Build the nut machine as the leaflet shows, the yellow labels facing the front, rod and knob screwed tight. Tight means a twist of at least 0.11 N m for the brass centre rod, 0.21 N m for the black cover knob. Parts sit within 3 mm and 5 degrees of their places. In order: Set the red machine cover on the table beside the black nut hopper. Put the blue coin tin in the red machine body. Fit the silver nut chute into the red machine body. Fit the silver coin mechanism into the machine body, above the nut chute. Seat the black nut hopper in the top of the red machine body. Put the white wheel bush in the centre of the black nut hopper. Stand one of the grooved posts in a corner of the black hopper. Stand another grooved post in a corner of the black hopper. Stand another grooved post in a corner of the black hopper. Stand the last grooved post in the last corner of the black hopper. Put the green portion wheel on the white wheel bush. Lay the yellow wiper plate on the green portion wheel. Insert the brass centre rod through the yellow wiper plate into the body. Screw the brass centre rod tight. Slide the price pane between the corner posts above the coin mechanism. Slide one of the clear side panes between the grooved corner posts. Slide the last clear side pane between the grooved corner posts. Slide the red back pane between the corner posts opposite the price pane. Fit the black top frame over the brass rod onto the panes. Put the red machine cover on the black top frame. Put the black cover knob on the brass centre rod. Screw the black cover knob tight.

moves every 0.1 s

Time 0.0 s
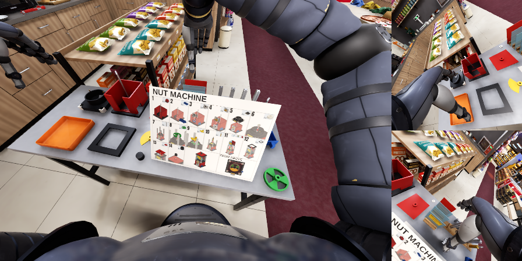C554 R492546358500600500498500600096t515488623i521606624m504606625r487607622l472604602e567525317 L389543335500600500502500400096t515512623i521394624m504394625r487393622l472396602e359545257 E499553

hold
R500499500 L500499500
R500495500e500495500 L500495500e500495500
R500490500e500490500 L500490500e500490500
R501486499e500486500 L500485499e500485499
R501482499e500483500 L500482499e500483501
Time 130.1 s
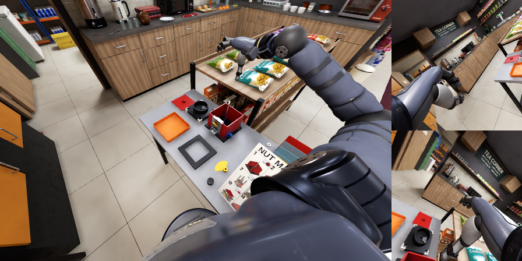C552 R527560386475589539452453575096t515474615i521616618m504618619r487617615l472613596e611564307 L366562282498582557502557418020t515471625i524436625m506435625r490460566l478461560e381545157 E473552

R495513525496517498500t500505503m500499500e477513527
R491516531494521497500t500518507i500492503m500496501e459531539
R488518535493523497500t500501501i500500501m500499500e449530542
R486520536492526497500t500505502i500496502m500497502 L499501500
R485523535491528498500t500492497i500504498m500502500
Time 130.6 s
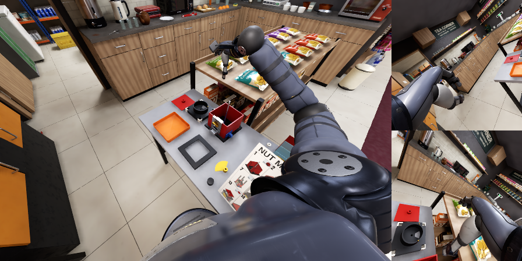C553 R522570403494594533487467593096t515483620i521612620m504614620r487617615l472613596e589574325 L366562282498582557502557418020t515471625i524436625m506435625r490460566l478461560e381545157 E473552

R484526533491529499500t500495498
R483529530490529500500
R482532527490529501500
R481536522491529502500
R478540514491529503500
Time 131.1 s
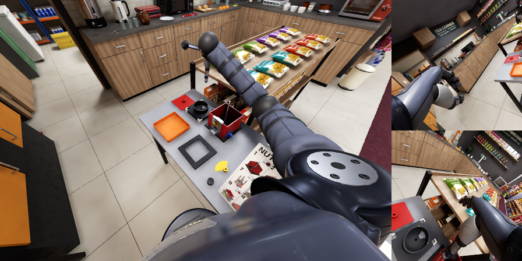C553 R512587417505599514539485591096t515478618i521616618m504617619r487617615l472613596e558577338 L366562282498582557502557418020t515471625i524436625m506435625r490460566l478461560e381545157 E473552

R476543508491529504500 L501499500
R476548505492528505500
R480551503493525505500
R489549501496517503500
R496545500498510502500e487507495
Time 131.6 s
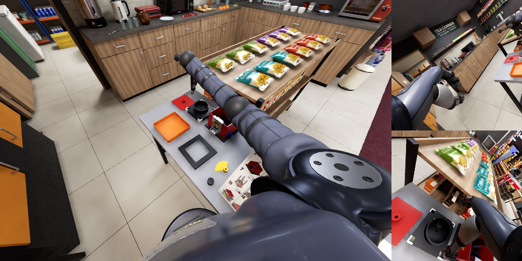C553 R502613419501600500574499567096t515478618i521616618m504617619r487617615l472613596e533579338 L367562282498582557502557418020t515471625i524436625m506435625r490460566l478461560e381545157 E473552

R500542499
R501538499
R500537500 L500500500
R499534500
R500528499
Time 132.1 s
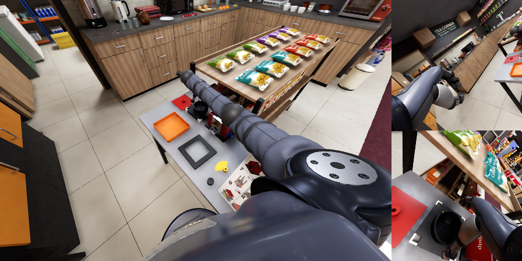C553 R502633418500600500575500566096t515478618i521616618m504617619r487617615l472613596e530584335 L366562282498582557502557418020t515471625i524436625m506435625r490460566l478461560e381545157 E473552

R501519500
R501509500
hold
hold
hold
R499511500500501500500
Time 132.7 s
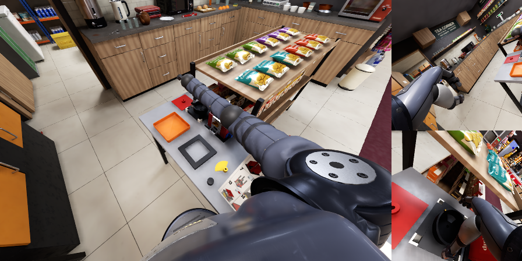C552 R502637418500600500575500566096t515478618i521616618m504617619r487617615l472613596e529586335 L366562282498582557502557418020t515471625i524436625m506435625r490460566l478461560e381545157 E473552

R498521500 L500500500
R498521500
R499516500
R500510500
R501506500
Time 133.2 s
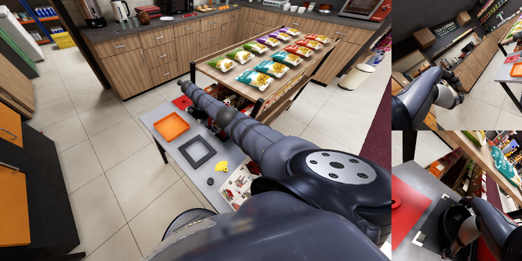C552 R502646418500600500576500565096t515478618i521616618m504617619r487617615l472613596e525586333 L366562282498582557502557418020t515471625i524436625m506435625r490460566l478461560e381545157 E473552

hold
hold
hold
Rt500506503i500496503m500495503r500496503l500495504
hold
Rt500507503i500495503m500495503r500495503
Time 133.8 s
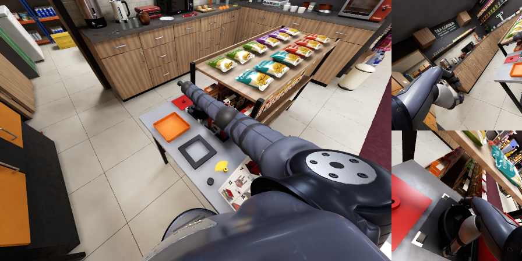C552 R502646418500600500576500565096t515482620i521614620m504613622r487614618l472610599e525586333 L366562282498582557502557418020t515471625i524436625m506435625r490460566l478461560e381545157 E473552

Rt500505503i500493504m500495503r500495503l500492505
Rm500495503r500495503
Ri500493503m500495502r500495502
Rt500499499i500498501m500494501r500494501
Rm500495500r500495501
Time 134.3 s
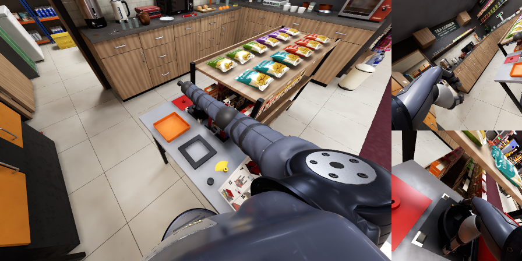C552 R502646419500600500576500565096t515483621i521609623m504605625r488606621l472602603e525586333 L366562282498582557502557418020t515471625i524436625m506435625r490460566l478461560e381545157 E473552

Rm500495500r500494500
Rm500495500r500494500l500504498
Rt500505501i500494502m500498500r500496500
Rt500516504i500489504m500496501r500499500l500502499
R499500500t501526505i499485504m500494501l500499501 L500500499
